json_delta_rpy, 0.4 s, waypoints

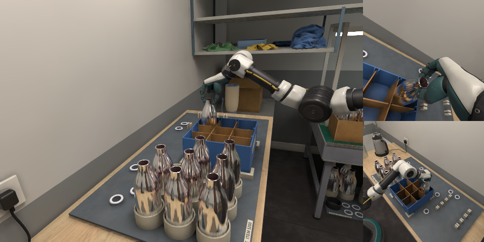R 586 -629 1136, 15 -7 -99, 87 -46 17, 28, tips 15 24 124, 23 67 125, 6 67 125, -10 40 59, -21 40 54. Base. Camera 607 330 1409, 11 -93 -36, -99 -9 -5

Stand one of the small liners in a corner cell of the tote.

{"arm": {"position": {"x": 0.0, "y": 0.0, "z": 60.0}, "rotation": {"roll": -0.3, "pitch": -0.4, "yaw": 0.0}, "grip": 0.13, "thumb": {"thumb_x": 1.0, "thumb_y": 18.0, "thumb_z": -5.0}, "index": {"index_x": -1.0, "index_y": -6.5, "index_z": -2.0}, "middle": {"middle_x": -0.5, "middle_y": -8.5, "middle_z": -3.0}, "ring": {"ring_x": 0.0, "ring_y": 1.4, "ring_z": -2.7}, "little": {"little_x": -0.2, "little_y": 1.3, "little_z": -2.9}}, "base": {"forward": 0.1, "left": 0.2, "turn_left": 0.0}}
